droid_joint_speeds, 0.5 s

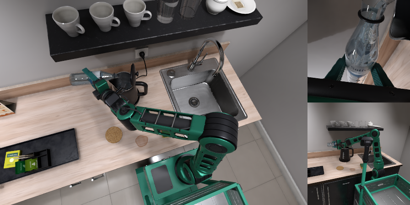R joints -5 13 46 114 28 -19 101, 858 363 250, 87 42 -25, -26 -3 -96, 60. Camera 376 246 970, 32 -20 -92, -31 -95 10

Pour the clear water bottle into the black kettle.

[0.01, 0.00, 0.00, 0.03, -0.01, -0.11, 0.08, 0.58]
